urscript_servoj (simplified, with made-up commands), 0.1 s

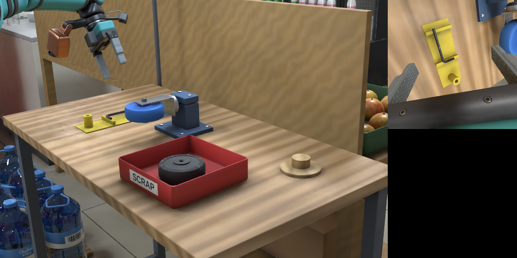R joints -63 12 86 -25 99 -141, 443 541 146, 25 -44 -86, 34 -80 50, 110. Camera 330 -959 481, 21 92 -34, 97 -23 -4
servoj([-1.0986, 0.2055, 1.5034, -0.4408, 1.7267, -2.4619])
rq_move(0)

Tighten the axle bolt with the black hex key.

servoj([-1.0983, 0.2067, 1.4975, -0.4381, 1.7316, -2.4637])
